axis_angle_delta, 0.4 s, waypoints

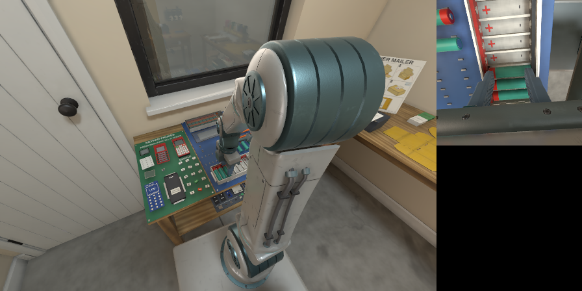R 354 -58 37, 0 0 -100, -100 -7 0, 44. Base. Camera -2 121 586, 64 -25 -72, -37 -93 0

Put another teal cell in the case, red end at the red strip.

position: -0.1 0.1 -1.2; rotation: 0.22 -0.10 0.97 0.4
base: 0.0 0.0 0.0
